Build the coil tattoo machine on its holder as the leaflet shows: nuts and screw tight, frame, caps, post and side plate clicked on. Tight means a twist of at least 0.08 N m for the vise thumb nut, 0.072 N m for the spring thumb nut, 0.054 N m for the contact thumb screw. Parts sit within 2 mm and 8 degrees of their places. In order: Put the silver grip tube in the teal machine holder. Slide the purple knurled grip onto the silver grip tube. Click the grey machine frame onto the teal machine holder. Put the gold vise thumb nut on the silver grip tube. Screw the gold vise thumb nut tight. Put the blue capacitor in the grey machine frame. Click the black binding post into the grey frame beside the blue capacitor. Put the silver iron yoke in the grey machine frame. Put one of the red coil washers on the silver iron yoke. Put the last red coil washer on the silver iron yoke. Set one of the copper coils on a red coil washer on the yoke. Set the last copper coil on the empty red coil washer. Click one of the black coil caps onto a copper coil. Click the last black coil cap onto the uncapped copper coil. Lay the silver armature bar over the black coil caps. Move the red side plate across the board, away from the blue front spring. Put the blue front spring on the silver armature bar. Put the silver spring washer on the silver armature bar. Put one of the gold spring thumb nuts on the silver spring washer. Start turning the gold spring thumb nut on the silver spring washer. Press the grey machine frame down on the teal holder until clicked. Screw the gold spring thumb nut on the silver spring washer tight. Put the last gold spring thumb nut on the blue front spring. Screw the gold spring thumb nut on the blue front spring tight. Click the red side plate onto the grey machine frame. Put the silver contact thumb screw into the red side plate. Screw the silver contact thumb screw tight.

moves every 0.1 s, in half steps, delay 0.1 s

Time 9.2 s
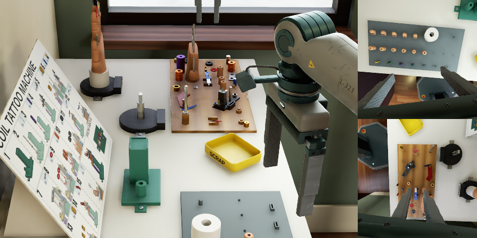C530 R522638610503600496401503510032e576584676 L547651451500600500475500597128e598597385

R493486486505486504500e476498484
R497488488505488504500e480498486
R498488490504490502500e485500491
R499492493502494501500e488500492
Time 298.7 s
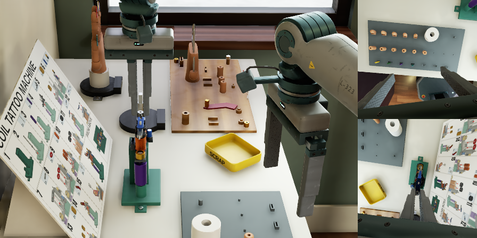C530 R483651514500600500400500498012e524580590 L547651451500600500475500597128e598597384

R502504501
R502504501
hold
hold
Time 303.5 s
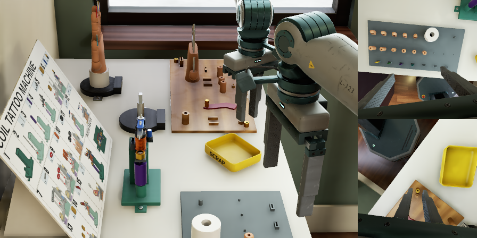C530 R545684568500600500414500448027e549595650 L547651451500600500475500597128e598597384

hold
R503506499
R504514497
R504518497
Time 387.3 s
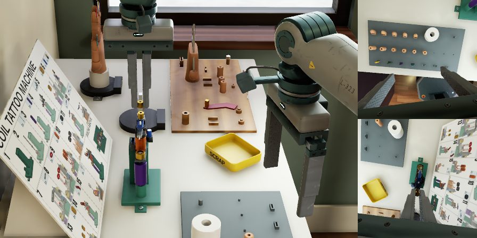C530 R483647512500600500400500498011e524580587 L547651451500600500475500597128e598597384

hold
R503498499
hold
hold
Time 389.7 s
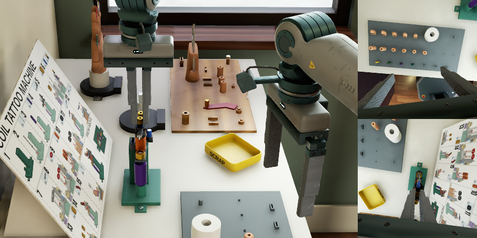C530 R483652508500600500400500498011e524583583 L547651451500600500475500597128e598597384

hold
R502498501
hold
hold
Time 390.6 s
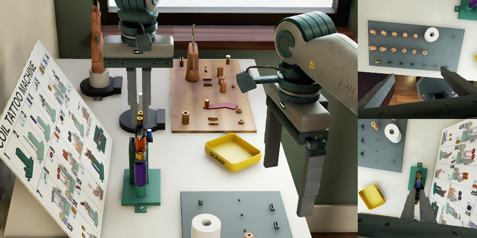C530 R483652508500600500400500498011e524583583 L547651451500600500475500597128e598597384

R504500502500516500500
R504500502500554500500
R504500502500590500500
R504500502500610500500
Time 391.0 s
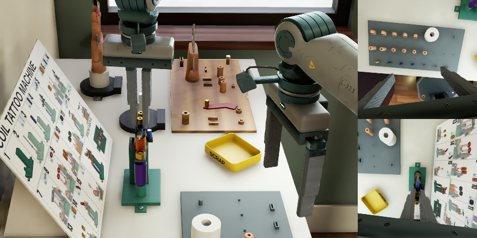C530 R483652508500600500401500517012e524583583 L547651451500600500475500597128e598597384

R504500502500586500500e501502494
R504500502500512500500
R504500502500440500510
R504500502500398500505
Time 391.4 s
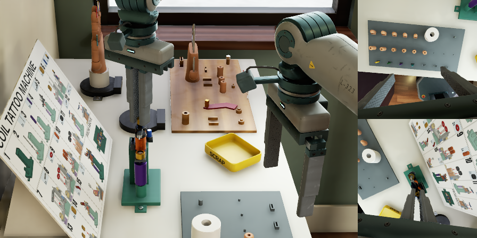C530 R483652508500600500413499549012e524584583 L547651451500600500475500597128e598597384

R502498501500384500500
R501496503500382500500
R501496503500380500500e499492493
R501498503500382500500
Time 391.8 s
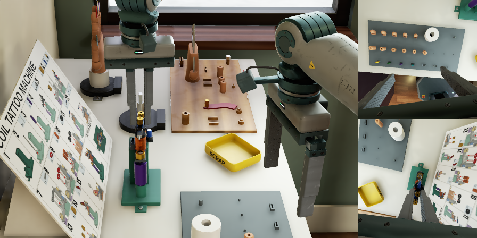C530 R483652507500600500402500482017e524584583 L547651451500600500475500597128e598597384

R502498501500410500500
R504498502500480500500
R504498502500548500493
R501498503500590500500e501502494
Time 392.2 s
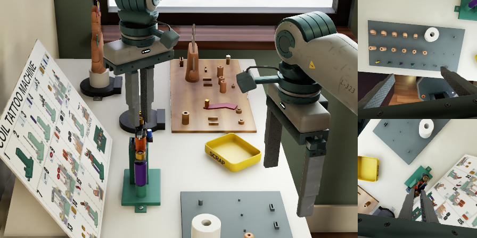C530 R483652507500600500416500445017e524583583 L547651451500600500475500597128e598597384

R501498503500602500500
R501498503500606500500
R504498502500604500497
R504498502500604500500
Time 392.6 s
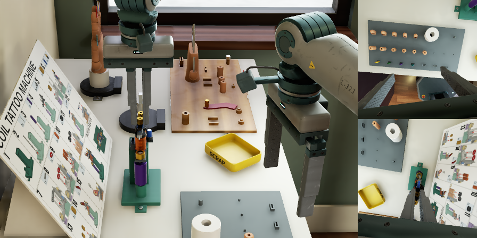C530 R483652507500600500400500504012e524583583 L547651451500600500475500597128e598597384

R504498502500590500500e501504494
R504498502500558500500
hold
hold
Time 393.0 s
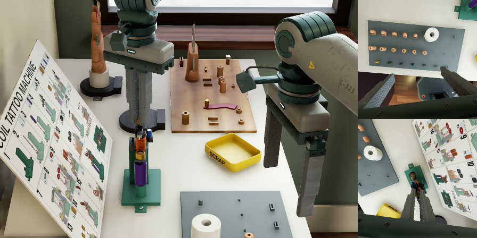C530 R483652508500600500413500550012e524584583 L547651451500600500475500597128e598597384

hold
R504498502500500500500
hold
hold
R504498502500500500505
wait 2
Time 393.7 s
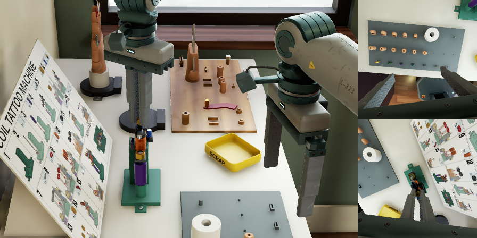C530 R483652508500600500414500552014e524584583 L547651451500600500475500597128e598597384

R501498503
R501498503500486500500
R501498503500452500500
R501498503500420500500
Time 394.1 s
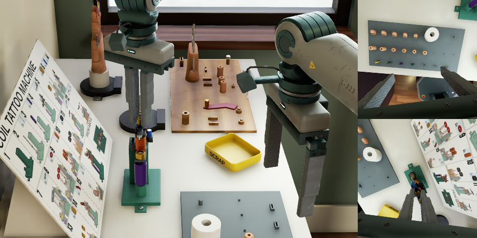C530 R483652508500600500413500550017e524584583 L547651451500600500475500597128e598597384

R501498503500402500500
R502498501500398500500e501496494
R502498501500396500500
R502498501500396500500
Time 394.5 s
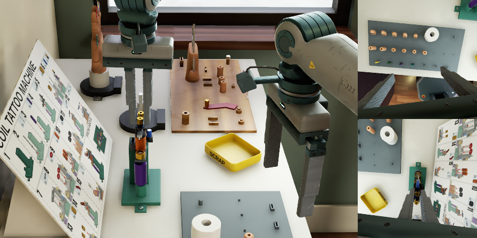C530 R483652508500600501400500499017e524584583 L547651451500600500475500597128e598597384

R502498501498396499500
R502498501498424499500
R503498504499496502500e499498497
R503498504499564502493e499498497
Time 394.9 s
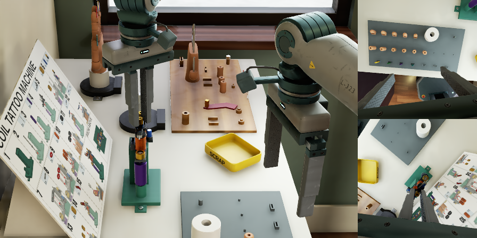C530 R483652507500600500419500442017e524583582 L547651451500600500475500597128e598596384

R503498504499604502500
R501498503500616500500
R501498503500618500500
R502498501500618500500e501506489
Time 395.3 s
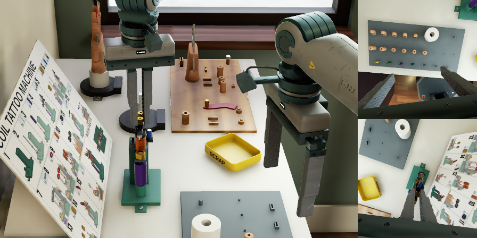C530 R483652508500600500401500487012e524583583 L547651451500600500475500597128e598596384

R502496501500618500500
R504496502500588500500
R504496502500514500500
R504496502500442500504
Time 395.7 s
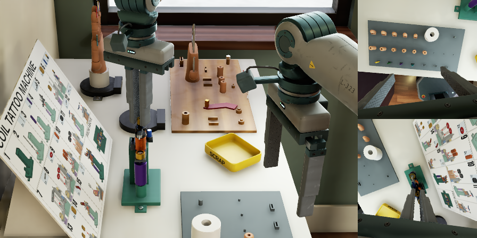C530 R483652508500600500415500553012e524584583 L547651451500600500475500597128e598596384

R504496502500398500500e500494496
R504496502500384500500
R501498503500380500500
R501500503500380500500
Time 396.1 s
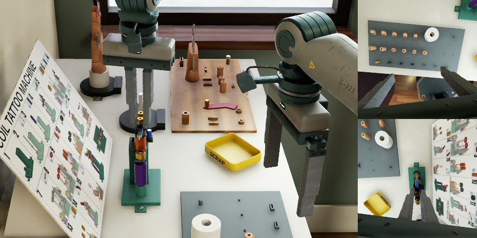C530 R483652508500600500400500509016e524584583 L547651451500600500475500597128e598596384

R501500503500382500500e500496496
R502498501500412500500
R502496501500488500500
R502498501500560500494
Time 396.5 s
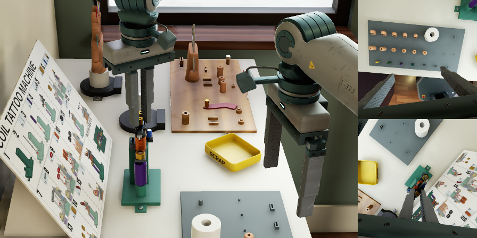C530 R483652508500600500418500443016e524583583 L547651451500600500475500597128e598597384

R503500504500602500500e502506496
R501500503499616502497
R501500503500618500500
R501500503500620500500e501504494
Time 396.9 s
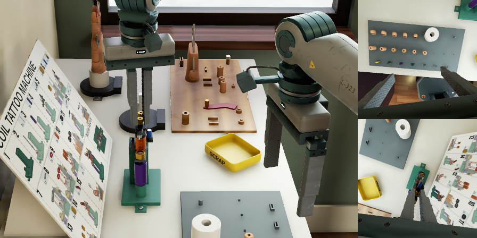C530 R483652508500600500401500487012e524583583 L547651451500600500475500597128e598596384

R501498503500618500500
R504498502500588500500
R504498502500514500500
R504498502500440500504
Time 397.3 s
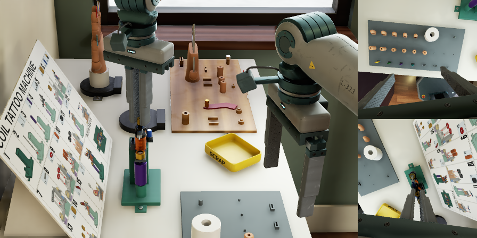C530 R483652508500600501415500553012e524584583 L547651451500600500475500597128e598597384

R504498502500398500500
R504498502500384500500e500494496
R501498503500382500500
R501498503500382500500
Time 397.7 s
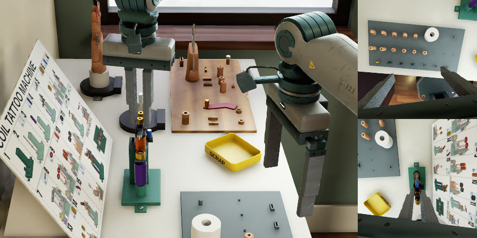C530 R484652508500600500400500509016e524584583 L547651451500600500475500597128e598597384

R501500503500382500500
R502498501498410499500
R502498501498480499500e500496496
R502498501500548500494
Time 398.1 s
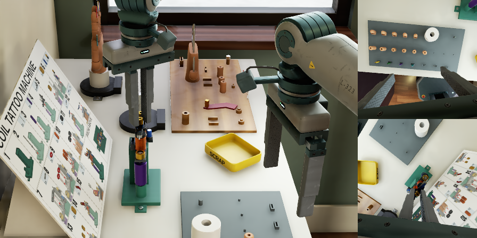C530 R483652508500600500418500443016e524583583 L547651451500600500475500597128e598597384

R504498502500590500500
R504498502500602500500
R502498501500604500497
R502498501500604500500
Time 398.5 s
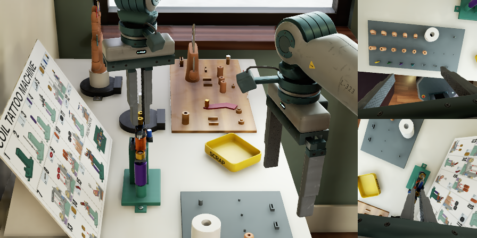C530 R483652508500600500402500480012e524583583 L547651451500600500475500597128e598597384

R502498501500604500500e502506492
R502498501500592500500
R502498501500558500500
hold
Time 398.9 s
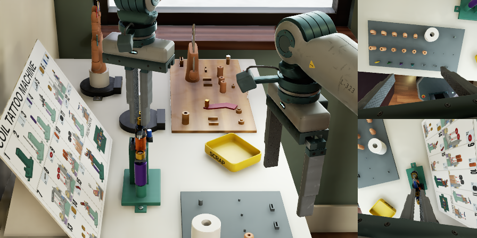C530 R483652508500600500409500541012e524584583 L547650451500600500475500597128e598597384

hold
hold
R502498501500464500504
R502498501499428502500
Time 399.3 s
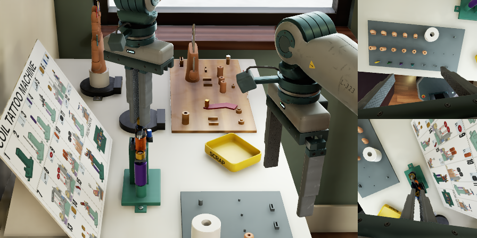C530 R483652508500600500414500551012e524584582 L547651451500600500475500597128e598597384

R504498502499404502500e499496497
R503498504500398500500
R503496504500396500500
R501496503500396500500
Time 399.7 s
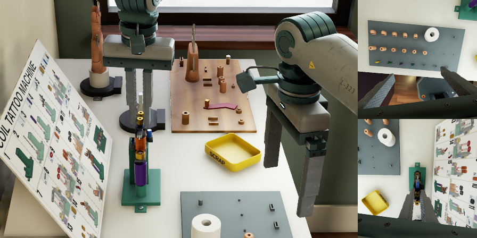C530 R483652508500600500400500504016e524584583 L547651451500600500475500597128e598597384

R501498503500396500500e500494496
R502498501500408500500
R502498501500472500500
R504498502500544500494
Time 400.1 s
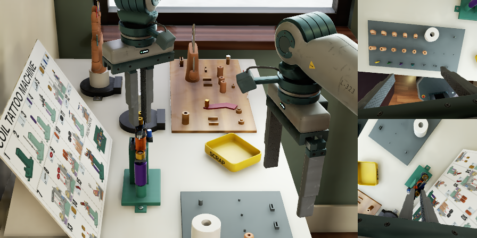C530 R483652508500600500417500444016e524583583 L547651451500600500475500597128e598597384

R503498504500596500500
R501498503499614502500e500502496
R501498503500618500500
R501498503500618500500
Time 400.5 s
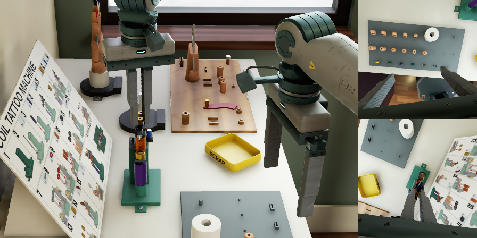C530 R483652508500600500402500482012e524583583 L547651451500600500475500597128e598597384

R501498503500620500500
R504498502500606500500
R504498502500538500500
R504498502500460500505e501498494
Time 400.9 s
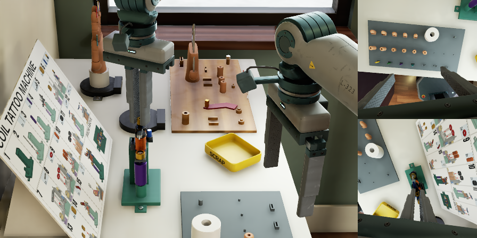C530 R483652508500600500414500551012e524585583 L547651451500600500475500597128e598597384

R504498502500406500500
R501498503500386500500
R501500503500382500500e500492496
R501500503500382500500
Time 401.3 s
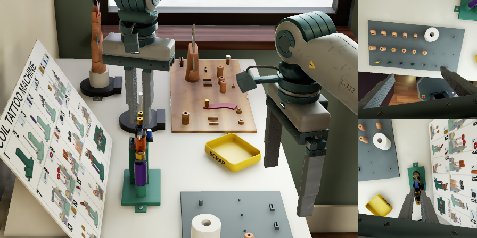C530 R483652508500600500401500514017e524584583 L547651451500600500475500597128e598597384

R502498501500382500500
R504496502500394500500
R504498502500462500500
R502498501499540502493e500500496
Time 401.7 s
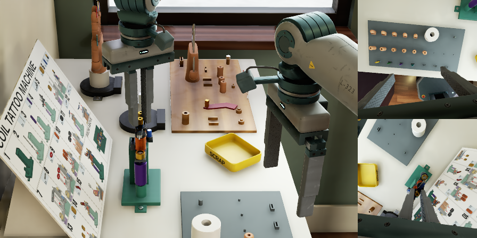C530 R483652508500600501416500446017e524583583 L547651451500600500475500597128e598597384

R502498501499594502500
R501498503500614500500
R501498503498618499500
R501498503500618500497
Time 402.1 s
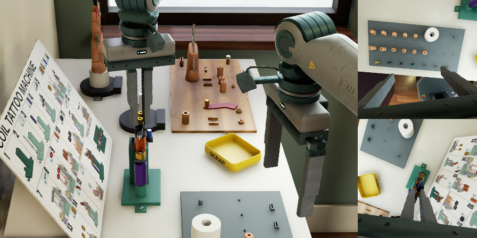C530 R483652508500600500402500482012e524583583 L547651451500600500475500597128e598597384

R501498503499618502500e501506494
R504498502500606500500
R504498502500538500500
R504498502500460500504
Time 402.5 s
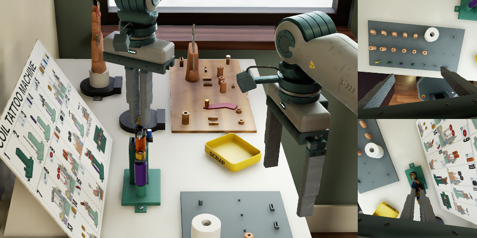C530 R483652508500600500414500551012e524584583 L547650451500600500475500597128e598596384

R504498502500406500500e500494496
R501498503500386500500
R501496503500382500500
R502496501500382500500
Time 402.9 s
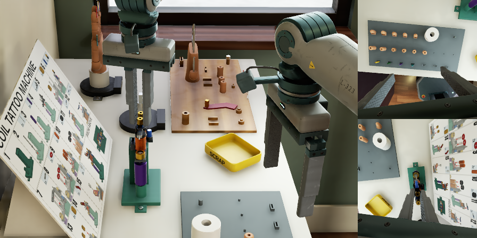C530 R483652508500600500401500514016e524584583 L547651451500600500475500597128e598597384

R502498501500382500500
R502498501500394500500e500492496
R501498503500458500500
R501498503500530500494
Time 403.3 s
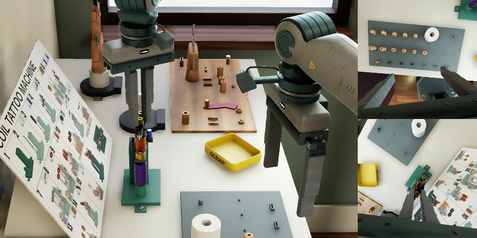C530 R483652508500600500416500446016e524583583 L547651451500600500475500597128e598597384

R504498502500582500500
R502498501499600502500
R502498501499604502497
R502498501497604501500e500504496
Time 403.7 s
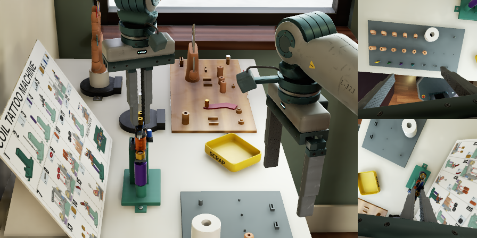C530 R483652508500600501403500475012e524583583 L547651451500600500475500597128e598597384

R502498501498604499500
R502498501500598500500
R502498501500568500500
R502498501500534500500
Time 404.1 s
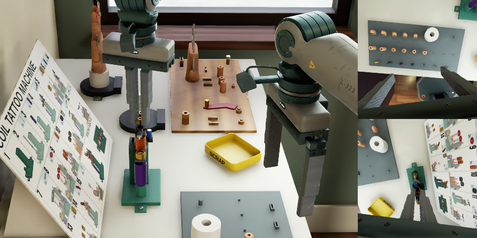C530 R483652508500600500407500538012e524584583 L547651451500600500475500597128e598597384

hold
hold
hold
R502498501500500500504
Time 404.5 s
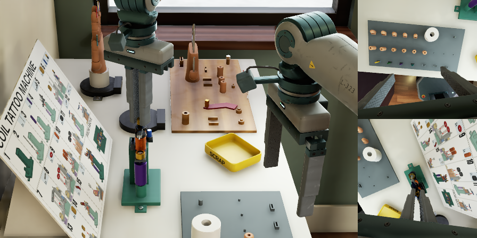C530 R483652508500600500414500551012e524584582 L547651451500600500475500597128e598597384

R504498502
R503498504500494500500
R503498504499464502500
R503498504500430500500
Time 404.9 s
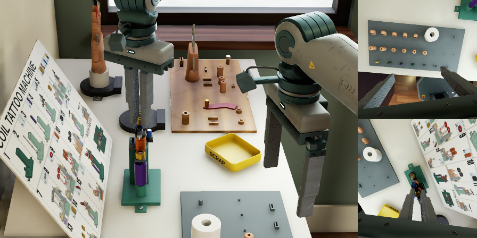C530 R483652507500600500414500551016e524584582 L547651451500600500475500597128e598597384

R503498504500406500500e500496496
R504498502500398500500
R502498501500396500500
R502498501500396500500
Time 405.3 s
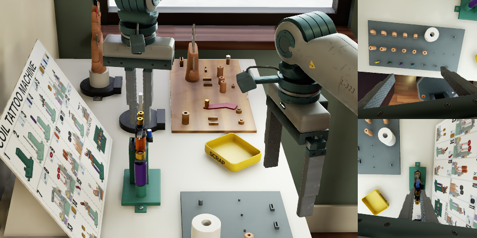C530 R483652508500600500400500503016e524584583 L547651451500600500475500597128e598597384

R501498503500396500500e500494496
R501498503500408500500
R501496503499472502500
R504498502498546499494
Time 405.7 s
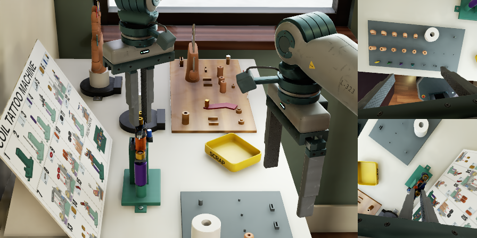C530 R483652508500600501417500444016e524583583 L547651451500600500475500597128e598597384

R504498502498596499500e500502496
R504500502500614500500
R503500504500618500500
R503500504500620500497
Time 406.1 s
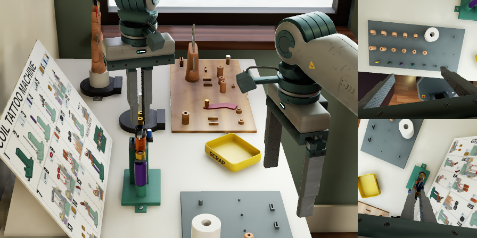C530 R483652508500600500402500482012e524583583 L547651451500600500475500597128e598597384

R503498504500620500500
R503498504500606500500
R503498504500536500500e500502491
R503498504500460500505
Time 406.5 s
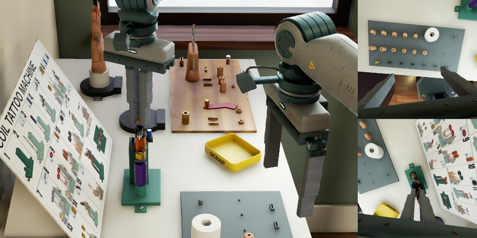C530 R483652508500600500414500551012e524585583 L547651451500600500475500597128e598597384

R503498504500406500500
R504498502500386500500
R502498501500380500500e499490493
R502498501500380500500
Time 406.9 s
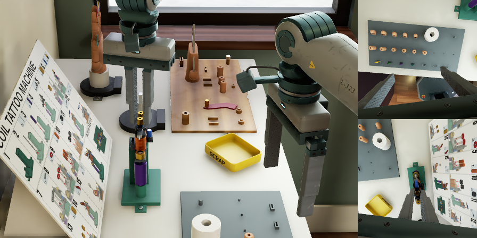C530 R483652508500600500401500515017e524584583 L547651451500600500475500597128e598597384

R502498501500382500500
R504498502500396500500
R504498502500462500500
R501498503500540500493
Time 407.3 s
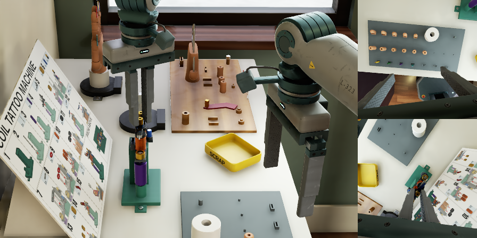C530 R483652508500600500416500446017e524583583 L547651451500600500475500597128e598597384

R501498503500594500500e501502494
R503498504500614500500
R503498504500618500500
R503498504500618500500
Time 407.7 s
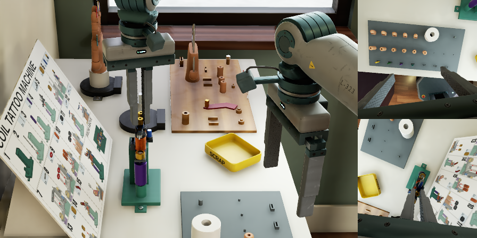C530 R483652508500600500402500482012e524583583 L547651451500600500475500597128e598597384

R503498504500618500500e500506491
R504498502500606500500
R504498502500538500500
R504498502500460500504
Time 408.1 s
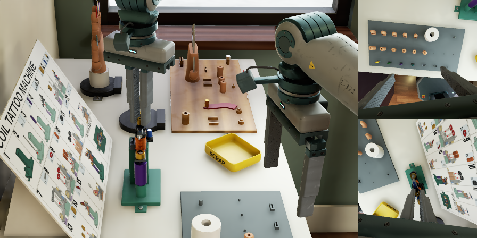C530 R483652508500600500414500550012e524584583 L547651451500600500475500597128e598597384

R504498502500406500500
R504498502500386500500e499492493
R501498503500382500500
R499498502500382500500
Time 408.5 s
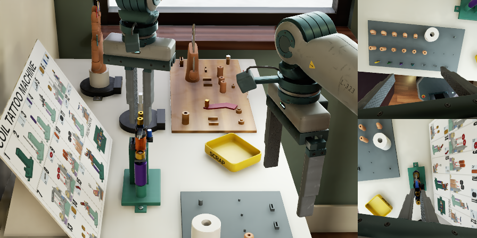C530 R484652508500600500401500514016e524584583 L547651451500600500475500597128e598597384

R501498503500382500500
R504498502500394500500
R504498502500458500500
R502498501500530500494e501496494
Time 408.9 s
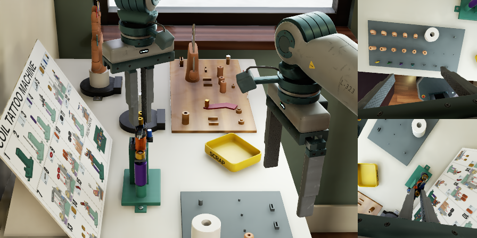C530 R483652508500600500416500446016e524583583 L547651451500600500475500597128e598597384

R502498501500582500500
R503498504500600500500
R503498504500604500497
R503498504500604500500
